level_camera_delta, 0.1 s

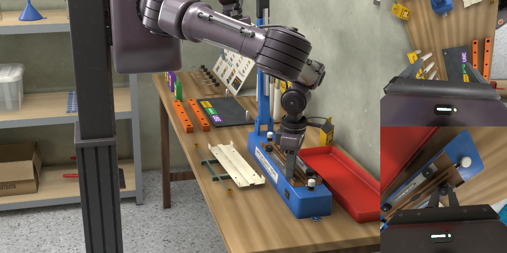R 269 644 1229, 0 100 -1, -36 -1 -93, 21. L 173 446 1744, 21 98 -7, -97 22 7, 110. Base. Camera 726, 0 38 92, 100 1 0

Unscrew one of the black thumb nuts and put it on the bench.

R500500499501443500479 L500500500 B500500500
